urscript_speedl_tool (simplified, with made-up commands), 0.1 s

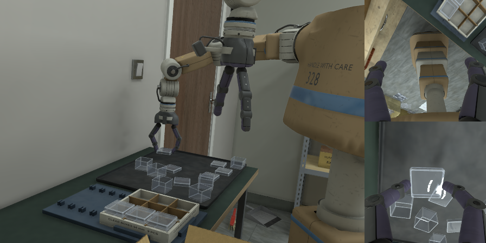R -42 355 1285, 0 100 0, 98 0 -17, 51, tips 0 -32 146, 0 36 146. L 103 107 663, 0 100 0, -24 0 97, 126, tips 0 75 146, 0 -74 147. Base. Camera 422, 1 19 98, 100 -8 0

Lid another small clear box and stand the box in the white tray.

right: speedl(in_tool([-0.171, -0.111, 0.007, 0.00, 0.00, 0.28]), a=5)
right: rq_move(182)
right: set_thumb([0.000, 0.000, 0.000])
right: set_index([0.000, 0.000, 0.000])
left: speedl(in_tool([0.005, 0.000, 0.002, 0.00, 0.00, 0.00]), a=5)
left: rq_move(0)
left: set_thumb([0.000, 0.000, 0.000])
left: set_index([0.000, 0.000, 0.000])
set_base([0.000, 0.000, 0.00])
